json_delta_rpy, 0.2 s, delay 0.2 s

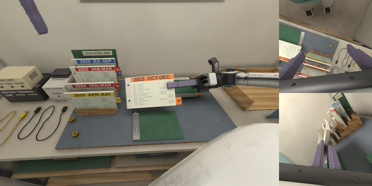R 401 -343 181, 46 88 -12, 57 -39 -73, 9. L 368 63 457, 0 0 -100, 0 100 0, 128. Base. Head -30 43. Camera 142 -41 491, 63 -36 -69, -50 -87 0

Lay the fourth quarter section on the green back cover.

{"right": {"position": {"x": -19.3, "y": 1.9, "z": -3.5}, "rotation": {"roll": 4.3, "pitch": 9.9, "yaw": -0.6}, "grip": 0.00}}
